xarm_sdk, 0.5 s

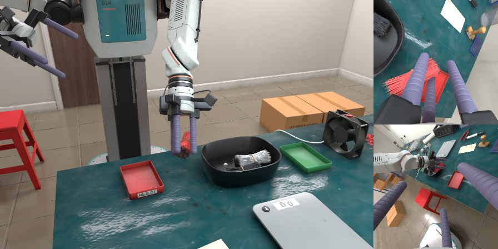R 623 -237 318, 52 75 -41, 85 -51 14, 116. L 837 16 113, 58 -19 -79, 60 -56 57, 45. Camera 1451 -186 502, -85 30 -44, 33 94 0
right.set_servo_cartesian([623.4, -237.2, 317.7, 161.8, -64.2, 75.2])
right.set_gripper_position(850)
left.set_servo_cartesian([836.8, 15.8, 113.1, 144.4, -12.2, 55.7])
left.set_gripper_position(326)

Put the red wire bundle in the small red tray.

right.set_servo_cartesian([623.3, -236.5, 317.8, 161.6, -64.2, 75.4])
left.set_servo_cartesian([828.9, -32.0, 98.9, 142.8, -3.7, 75.9])
left.set_gripper_position(36)
